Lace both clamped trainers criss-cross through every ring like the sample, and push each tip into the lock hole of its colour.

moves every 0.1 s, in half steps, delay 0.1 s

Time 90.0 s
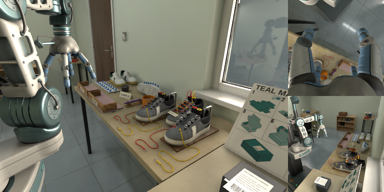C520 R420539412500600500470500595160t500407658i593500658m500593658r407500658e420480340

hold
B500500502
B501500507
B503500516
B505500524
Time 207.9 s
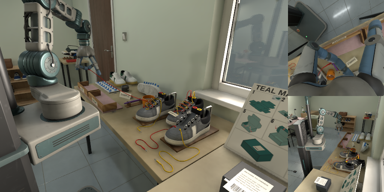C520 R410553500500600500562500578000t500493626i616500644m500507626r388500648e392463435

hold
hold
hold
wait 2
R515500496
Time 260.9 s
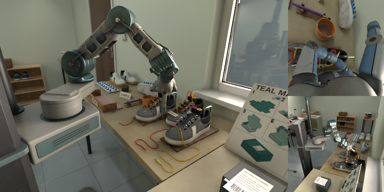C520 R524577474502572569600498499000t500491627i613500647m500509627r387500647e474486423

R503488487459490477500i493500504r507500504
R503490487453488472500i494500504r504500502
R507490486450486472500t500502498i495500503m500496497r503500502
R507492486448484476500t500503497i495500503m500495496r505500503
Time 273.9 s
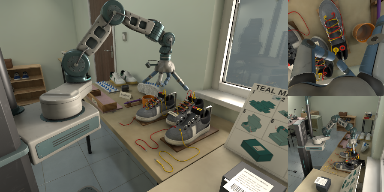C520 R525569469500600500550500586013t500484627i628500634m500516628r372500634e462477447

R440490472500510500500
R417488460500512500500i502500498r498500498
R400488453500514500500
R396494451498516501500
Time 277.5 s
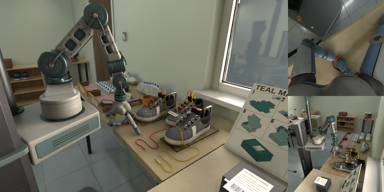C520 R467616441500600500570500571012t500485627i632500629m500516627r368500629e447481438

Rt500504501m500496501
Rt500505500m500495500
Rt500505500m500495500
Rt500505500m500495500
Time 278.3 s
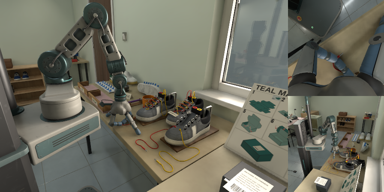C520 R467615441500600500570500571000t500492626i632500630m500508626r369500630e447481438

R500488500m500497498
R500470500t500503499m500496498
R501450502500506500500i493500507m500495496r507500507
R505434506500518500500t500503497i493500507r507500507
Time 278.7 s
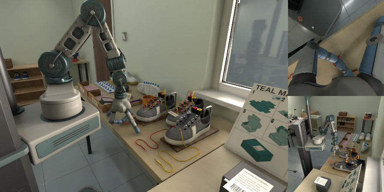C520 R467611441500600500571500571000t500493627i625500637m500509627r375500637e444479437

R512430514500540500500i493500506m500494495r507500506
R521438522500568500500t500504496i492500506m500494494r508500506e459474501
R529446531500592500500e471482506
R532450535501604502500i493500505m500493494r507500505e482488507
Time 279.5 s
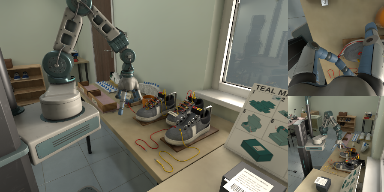C520 R477586452500600499592500461000t500493627i609500650m500508627r391500650e431468438

R535454536500608500500
R535454536500608500500
R547458534502602499500i495500502r504500502
R564466533502592499500i495500502r505500502
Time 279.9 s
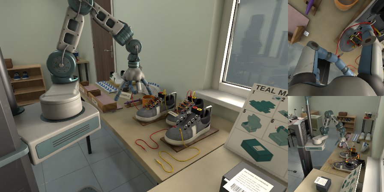C520 R485576460500600499536499407000t500493627i603500653m500508627r397500653e431467440

R589476532500578500500
R614486530500562500500
R619500530500546500500
R607512531502532499500e586546525
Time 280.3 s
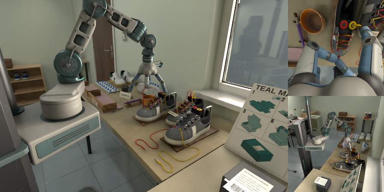C520 R505572467500600499483499401000t500493627i598500655m500508627r402500655e443471444

R580522532502520499500
R550530531502510499500
R529534525
R514530514
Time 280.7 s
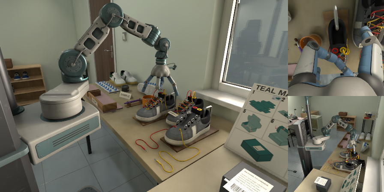C520 R520577473499600499470499405000t500493627i598500655m500508627r402500655e460480450

R505522506
R501514502
R500508500
hold
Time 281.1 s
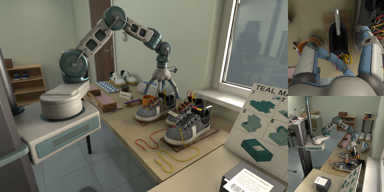C520 R522581475499600500470499405000t500493627i598500655m500508627r402500655e463482451

R500500500
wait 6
Rt500504496m500494494
Rt500501499m500498498
Rt500499500m500501500
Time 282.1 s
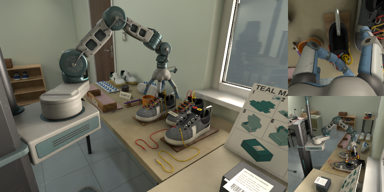C520 R522581475500600500470500404000t500493627i598500655m500508627r402500655e463482451

Rt500496500m500504500
Rt500494500i502500499m500506500r498500499
Rt500493500i512500493m500507500r487500493
Ri515500491m500504500r482500489
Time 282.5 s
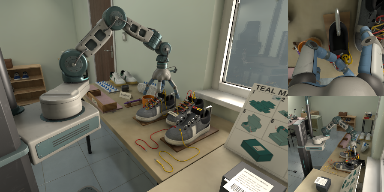C520 R522581475500600500470500404003t500489627i598500655m500511627r402500655e463482451

Rt500498500i519500488
R500498500i512500492r488500491
R500492500500500497500i508500494r492500494
R500486500498500491500i507500494r494500496
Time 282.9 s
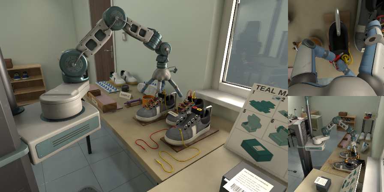C520 R522581475500600500470500404012t500485627i617500644m500515627r385500645e463482451

R500488500493500480500r496500497
R500494500489500465500r496500497
R500496500485500458500
R502496499485500455500
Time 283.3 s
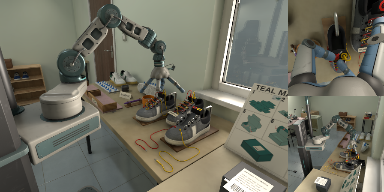C520 R522579475514599496470500405012t500485627i623500639m500515627r378500640e455480453

R503498497484500453500
R502500499484500453500
R500500500484500453500
R502500499485500455500
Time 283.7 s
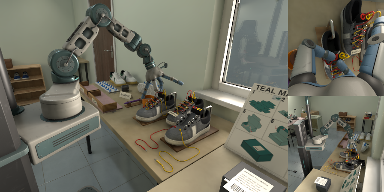C520 R524578474541590487470500405012t500485627i624500638m500515627r376500638e443479457

R503502500488498463500
R501508502492498475500
R500512500495500488500
R500510500
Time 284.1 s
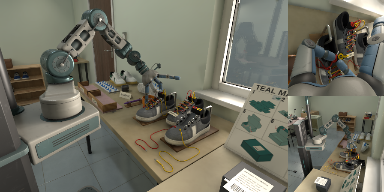C520 R525578474566572480471500404012t500485627i624500638m500515627r376500638e438483462

R500506500
hold
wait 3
Rt500505501m500495501
hold
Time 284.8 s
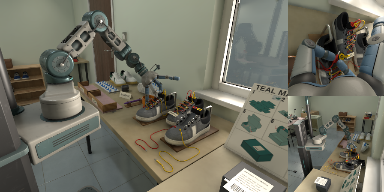C520 R525580474567571479470500404011t500485627i624500638m500515627r376500638e438485463

Rt500505500m500495500
Rt500505500m500495500
Rt500500499m500495500
Rt500501499i500500501m500498499
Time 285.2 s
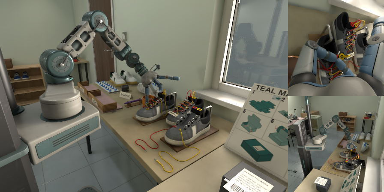C520 R525580474567571479470500404000t500491627i624500638m500510627r376500638e438485463

Rt500502497i497500503m500496496r503500503
Rt500505496i493500506m500495494r507500506
R500500500r507500506
R500494500i493500505r507500506
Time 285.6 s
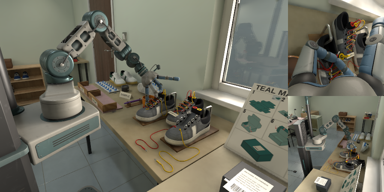C520 R525580474567571479470500404000t500491627i621500641m500508627r379500641e438485463

R500486500498498501500t500504497i493500505m500495495r507500505
R497478500496494508500t500502498i493500505m500497497r507500505
R496476501494486521500t500502499i493500505m500498498r506500504
R493478501491476536500i493500505r507500504
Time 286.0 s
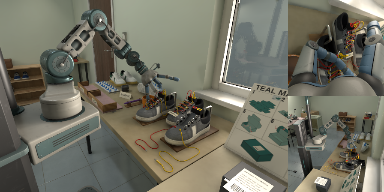C520 R524577474566572479472498404000t500491627i613500647m500508627r387500648e437483462

R490480501487466547500i493500504m500497497r507500504
R489482499490458553500t500503498i493500504m500496496r507500504
R489484499494454552500t500503497i493500504m500495495r507500504
R490484498494452549500i493500503m500494495r506500503
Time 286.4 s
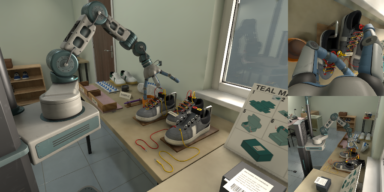C520 R521573474545588486498485401000t500491627i605500652m500509627r395500652e441476456

R494486500495446544500t500504496m500494494r505500502
R502492499490432532500r504500502
R506496498485418520500i499500501m500493494e522504495
R509498498483410511500
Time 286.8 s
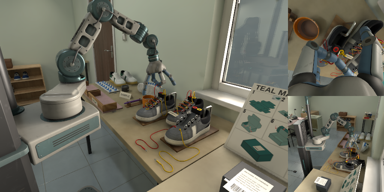C520 R520571474521598493543485411000t500492627i598500655m500509627r401500655e448474452

R512498498482408507500
R515498496482408507500
R513498497482408507500
R512498498482408507500
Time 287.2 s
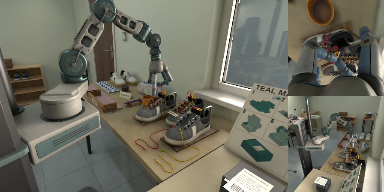C520 R522570473518598493590481460000t500491627i598500656m500509627r403500656e451474451

R512498498481408505500
R513498497481410505500
R510498497481414503500
R506500500477424491500
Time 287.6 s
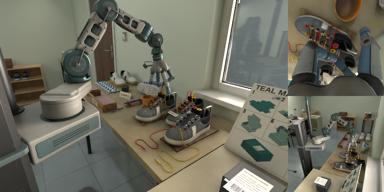C520 R524570473519598492595484528000t500491627i598500656m500509627r403500656e454473451

R500504506471438478500
R495506509466448469500
R494508508463454466500e451512536
R495508507459458464500
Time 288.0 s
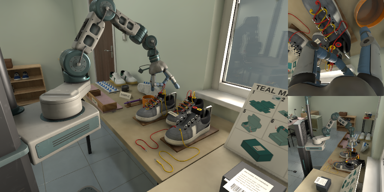C520 R525570473536592486568485572000t500491627i598500656m500509627r403500656e449473454

R492506506459462464500
R492508506463468471500
R493510501471478478500
R490510498484490487500
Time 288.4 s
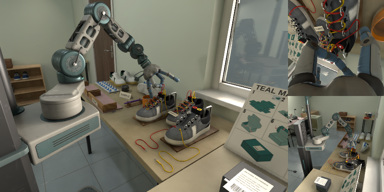C520 R525572474561575476541496591000t500491627i598500656m500509627r403500656e441477463

R492508496493496495500t500503497m500494494
Rt500502499i499500500m500496497
R499502498i501500499m500497497r498500499
Ri503500498r497500498
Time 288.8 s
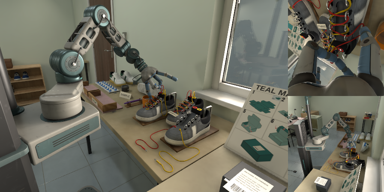C520 R524573474567570474536501593000t500491627i597500656m500509627r403500656e440479465

Ri504500498r496500498
hold
hold
R499502498
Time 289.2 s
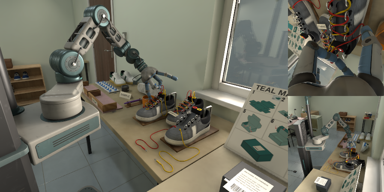C520 R524573474567569474536501593000t500491627i601500654m500509627r399500654e440479465

R499506496
R500508497
R500508500
R500506500
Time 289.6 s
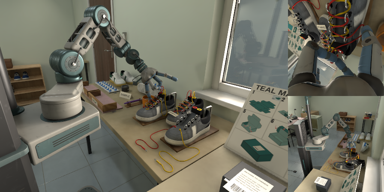C520 R524574473567569474536500593000t500491627i601500654m500509627r398500654e440479466

R500504500
hold
hold
hold
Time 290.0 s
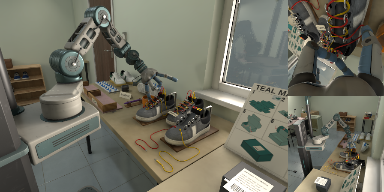C520 R524575473567569474536500593000t500492627i601500654m500509627r398500654e441480466

hold
Ri501500499r499500499
hold
hold
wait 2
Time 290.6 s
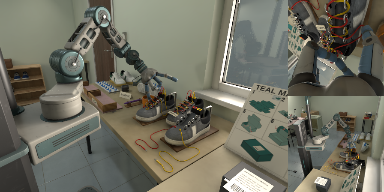C520 R523575473567570474536500593000t500491628i602500653m500509627r398500653e441480466

Rt500503497i502500500m500495495r499500500
Rt500505495i500500501m500493493r501500501
Ri498500501m500492493r503500502
Ri496500502r504500502
Rr504500502
Ri497500501
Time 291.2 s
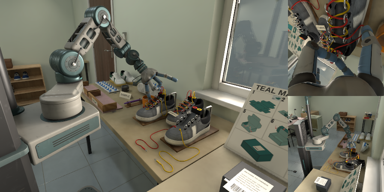C520 R523575473567570474536500593000t500492627i601500654m500509627r399500654e441480466

hold
hold
R501502502
hold
R500504500
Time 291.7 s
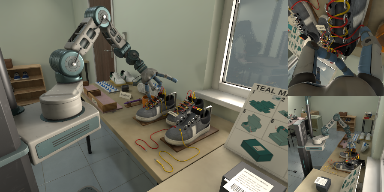C520 R524575474567569474536500593000t500492627i598500655m500509627r402500656e441480466

R500506500t500506494m500491491r501500500
R500506500t500507493m500489489
R498506501t500508492m500487487
R500506500t500509491m500486485
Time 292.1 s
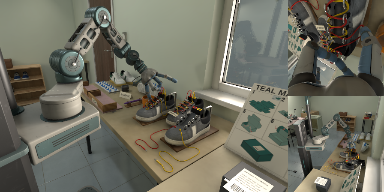C520 R524576474567570474536500593000t500492627i598500655m500509627r403500656e441480466

R500506500t500510490m500485484
R500506500m500484483
hold
R497506500
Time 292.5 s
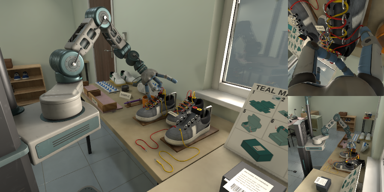C520 R524576474567569474536500593000t500492627i598500655m500509627r403500656e441480467

hold
hold
hold
R502504499502500506500t500505495m500491492
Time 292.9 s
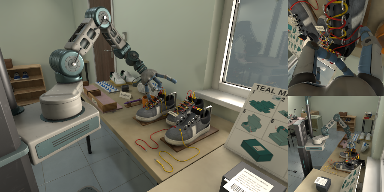C520 R523576474567569474536500593000t500492627i598500655m500509627r403500656e441480467

R502504499506500513500t500500501m500500501
R502504499509500524500t500498500m500502500
R502502499510500531500t500495500m500505500
R503496500515500537500t500493500i508500496m500507500r492500496
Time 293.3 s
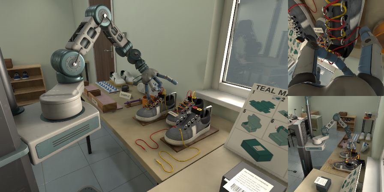C520 R523577474560576476536500593000t500491627i598500655m500509628r403500656e443478464

R503492500518500543500t500495500i514500492m500505500r486500492
R504490499522500554500i519500488r485500491
R504490499524500563500i517500489r486500491
R504492499523500559500i513500491r489500493
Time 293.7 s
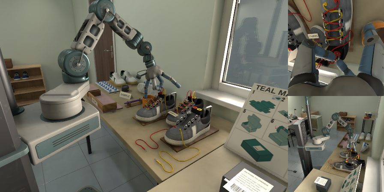C520 R522577474533593487537500593011t500485627i610500649m500515628r392500650e451474455

R502494499519500547500r491500494
R499496498512498527500i504500496r492500494
hold
hold
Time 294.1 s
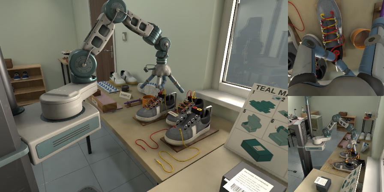C520 R522575474501600499536501593011t500485627i622500640m500515628r379500641e464475449

Ri501500499
Rr499500499
hold
hold
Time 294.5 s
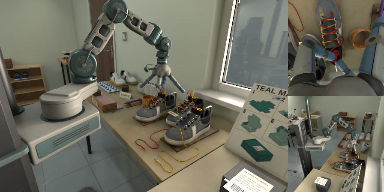C520 R522575474500600500536500593011t500485627i624500639m500515628r376500639e464475448

Rt500505500m500495500
hold
Rt500505500m500495500
Rt500505500m500495500
Rt500505500m500495500
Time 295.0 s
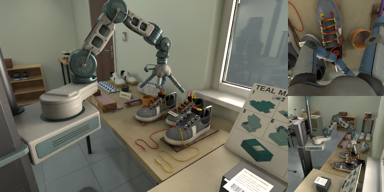C520 R522575474500600500536500593002t500489627i624500638m500511628r376500638e464475448

Rt500505500m500495500
Rt500503497m500496496
Ri499500501m500495495r501500501
Rt500503496i498500502m500494495r502500502
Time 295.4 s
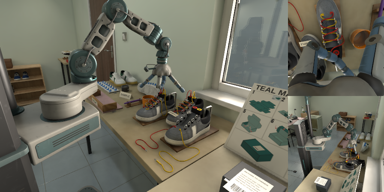C520 R522575474500600500536500593000t500492629i624500638m500509629r376500638e464475448

R498502501r503500502
hold
R498506501i498500501m500495496r502500502
R500510500r503500503
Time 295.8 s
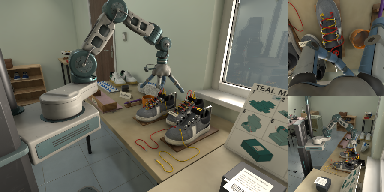C520 R522575474500600500536500593000t500492628i622500640m500509628r379500641e464475449

R499514498i498500501
R499516498i497500502r502500501
R500518500i498500502r499500499
R500518500t500504498m500494497r499500499
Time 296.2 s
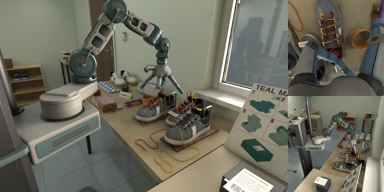C520 R522576474501600500536500593000t500492627i619500642m500509627r382500643e464475449

R498516501i498500502m500494496r502500502
R498518501
R498522501t500505498i497500502m500493496
R498522501t500505498i497500502m500492496r500500499
